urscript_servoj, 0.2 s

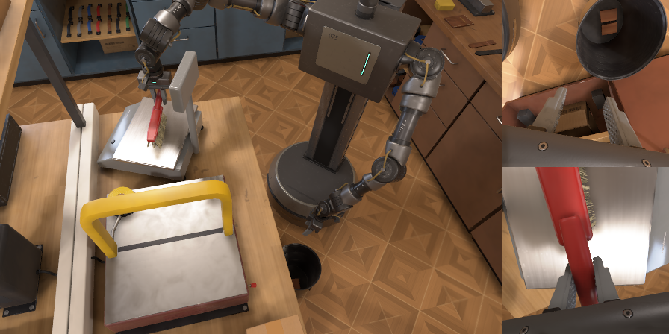R joints 122 44 -139 68 -70 31 -101, 584 -523 1029, 5 3 -100, 53 -85 0, 22. L joints 44 14 -112 49 -18 -10 48, 471 143 479, 21 -24 -95, 95 26 14, 50. Torso joints 729. Camera 1213 248 1972, -49 -28 -82, -54 84 3
servoj([2.1240, 0.7722, -2.4309, 1.1902, -1.2253, 0.5386, -1.7693]) # right
rq_move(205) # right
servoj([0.7644, 0.2398, -1.9591, 0.8606, -0.3154, -0.1827, 0.8305]) # left
rq_move(139) # left
set_torso([0.729])

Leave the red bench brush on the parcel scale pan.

servoj([2.0637, 0.7952, -2.3543, 1.1774, -1.2348, 0.4847, -1.7884]) # right
rq_move(255) # right
servoj([0.7633, 0.2386, -1.9593, 0.8574, -0.3144, -0.1809, 0.8298]) # left
